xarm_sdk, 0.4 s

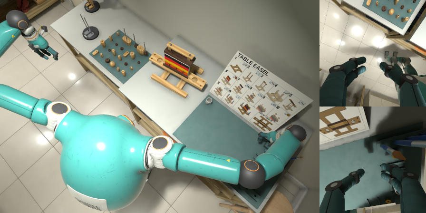R 304 -714 97, -3 4 -100, -58 -81 -2, 37, tips 0 -28 145, 12 27 147, -12 26 146. L 341 441 302, 0 0 -100, 0 -100 0, 30, tips 0 25 146, 12 -23 147, -12 -23 147. Base. Camera -25 -278 1102, 33 13 -93, 32 -95 -2
right.set_servo_cartesian([303.9, -714.3, 97.0, -179.0, 2.9, -35.7])
right.set_gripper_position(250)
right.move_thumb(0.0, -27.7, 145.4)
right.move_index(11.5, 26.6, 146.6)
right.move_middle(-11.5, 26.4, 146.4)
left.set_servo_cartesian([340.7, 440.9, 301.8, 179.9, 0.1, -0.2])
left.set_gripper_position(205)
left.move_thumb(0.0, 24.5, 145.8)
left.move_index(11.5, -23.0, 146.8)
left.move_middle(-11.5, -23.1, 146.8)
base.move(0.0, 0.0, 0.0)

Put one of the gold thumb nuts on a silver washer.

right.set_servo_cartesian([275.9, -782.1, 71.2, -180.6, 0.5, -38.2])
right.set_gripper_position(252)
right.move_thumb(0.0, -28.4, 145.2)
right.move_index(11.5, 26.9, 146.2)
right.move_middle(-11.5, 26.7, 146.0)
left.set_servo_cartesian([340.8, 440.9, 301.7, 180.0, 0.1, -0.2])
left.move_thumb(0.0, 25.1, 146.1)
left.move_index(11.5, -22.8, 147.0)
left.move_middle(-11.5, -22.8, 147.0)
